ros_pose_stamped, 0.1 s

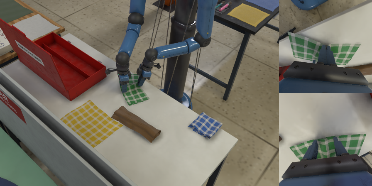R 455 -9 23, 0 0 -100, -53 -85 0, 53. L 367 52 31, 23 -14 -96, 54 84 0, 4. Base. Camera 1357 899 1305, -53 -45 -72, -67 74 3
right_pose: {position: {x: 0.4553, y: -0.0089, z: 0.0225}, orientation: {x: -0.961, y: 0.278, z: -0.001, w: 0.001}}
right_gripper: {position: 0.0527}
left_pose: {position: {x: 0.3673, y: 0.0517, z: 0.0307}, orientation: {x: 0.276, y: 0.951, z: -0.036, w: 0.132}}
left_gripper: {position: 0.0038}
base: {forward: 0.0000, left: 0.0000, turn_left: 0.000}

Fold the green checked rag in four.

right_pose: {position: {x: 0.4542, y: -0.0107, z: 0.0213}, orientation: {x: -0.959, y: 0.282, z: 0.003, w: 0.000}}
left_gripper: {position: 0.0000}
